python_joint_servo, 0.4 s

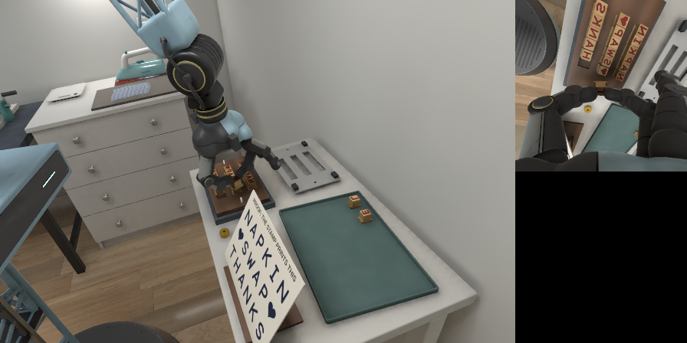R joints -32 26 -15 131 37 20 -46, 536 194 83, 9 13 -99, 85 51 15, 10, tips 0 -18 158, 30 99 175, 0 15 161, -30 95 176. Torso joints 487. Base. Camera 583 -400 502, 1 82 -57, 99 -9 -12
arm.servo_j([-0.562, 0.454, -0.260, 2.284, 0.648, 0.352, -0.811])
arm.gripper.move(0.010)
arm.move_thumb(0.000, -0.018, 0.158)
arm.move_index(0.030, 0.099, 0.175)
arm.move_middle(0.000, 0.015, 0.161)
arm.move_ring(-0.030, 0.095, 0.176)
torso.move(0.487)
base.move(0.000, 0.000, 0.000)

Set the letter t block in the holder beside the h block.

arm.servo_j([-0.681, 0.435, -0.289, 2.388, 0.789, 0.232, -0.568])
arm.gripper.move(0.000)
arm.move_thumb(0.000, -0.012, 0.155)
arm.move_index(0.030, 0.098, 0.176)
arm.move_middle(0.000, 0.006, 0.156)
